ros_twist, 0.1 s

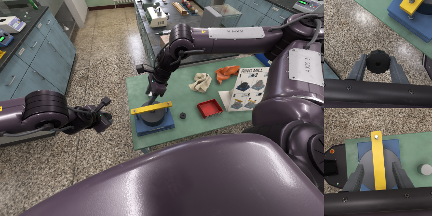R 441 -76 266, 5 44 -90, 99 -11 0, 54. L 430 148 219, 47 -10 -88, -82 -43 -39, 42. Base. Head -20 59. Camera 119 -24 695, 48 -18 -86, -35 -94 0

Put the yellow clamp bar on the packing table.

right_twist: {linear: {x: -0.006, y: -0.014, z: -0.106}, angular: {x: 0.00, y: 0.00, z: 0.00}}
right_gripper: {position: 0.054}
left_twist: {linear: {x: 0.000, y: 0.000, z: 0.000}, angular: {x: 0.00, y: 0.00, z: 0.00}}
left_gripper: {position: 0.033}
cmd_vel: {linear: {x: 0.000, y: 0.000}, angular: {z: 0.00}}
head: {pan: 0.00, tilt: 0.00}
